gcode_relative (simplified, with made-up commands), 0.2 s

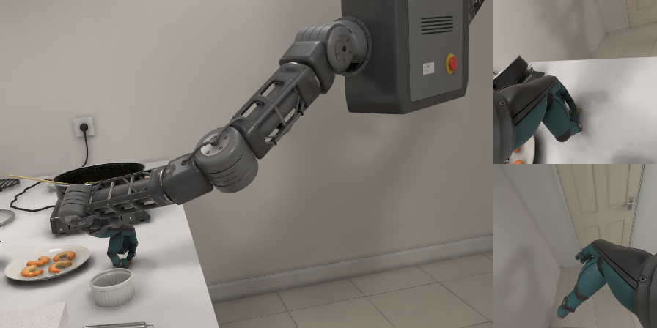R 357 -516 425, 56 -47 -68, -69 -72 -7, 96, tips 15 -12 123, 21 106 124, 4 106 125, -13 107 122. L 411 582 4, 4 -6 -100, -47 88 -7, 0, tips 17 -34 106, 19 -55 108, 7 -43 70, -10 -41 61. Base. Camera -651 1116 490, 73 -65 -23, -68 -73 -9

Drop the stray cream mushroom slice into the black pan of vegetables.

T2 G91 G1 X5.6 Y-2.5 Z25.7 A0.3 B-0.4 C0.0 S0.0
